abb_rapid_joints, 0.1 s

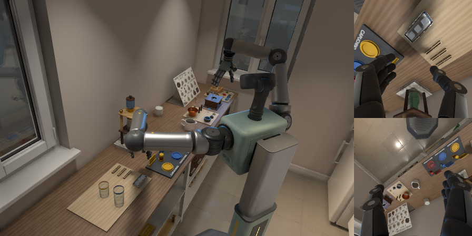R joints 156 12 -142 79 -84 66 40, 525 -193 562, 0 0 -100, 0 100 0, 126, tips 0 -75 145, 23 74 147, 0 74 147, -23 74 147. L joints 93 72 -99 106 -78 -2 18, 487 413 165, 9 -4 -100, 27 96 -1, 75, tips 0 47 145, 23 -46 147, 0 -46 146, -23 -46 146. Torso joints 792. Base. Camera -645 906 1198, 72 -47 -52, -50 -86 9
T_ROB_R: MoveAbsJ [155.7,11.6,-141.8,79.5,-83.8,66.3,39.8], vmax, fine, tool0;
T_ROB_R: g_MoveTo 126.1;
T_ROB_R: Set_thumb [0.0,-75.3,145.1];
T_ROB_R: Set_index [23.0,73.6,146.7];
T_ROB_R: Set_middle [0.0,73.6,146.7];
T_ROB_R: Set_ring [-23.0,73.6,146.7];
T_ROB_L: MoveAbsJ [92.8,71.7,-99.2,105.9,-77.9,-2.3,18.0], vmax, fine, tool0;
T_ROB_L: g_MoveTo 75.3;
T_ROB_L: Set_thumb [0.0,47.2,144.9];
T_ROB_L: Set_index [23.0,-46.3,146.7];
T_ROB_L: Set_middle [0.0,-45.7,146.3];
T_ROB_L: Set_ring [-23.0,-45.7,146.1];
Set_torso [792.5];
Set_base [0.0,0.0,0.0];

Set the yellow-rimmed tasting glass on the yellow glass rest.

T_ROB_L: MoveAbsJ [92.1,76.5,-98.8,101.9,-79.0,-1.7,12.4], vmax, fine, tool0;
T_ROB_L: g_MoveTo 76.0;
T_ROB_L: Set_thumb [0.0,46.9,144.8];
T_ROB_L: Set_index [23.0,-45.5,145.9];
T_ROB_L: Set_middle [0.0,-46.1,146.3];
T_ROB_L: Set_ring [-23.0,-45.6,146.1];
Set_base [0.1,0.0,0.0];
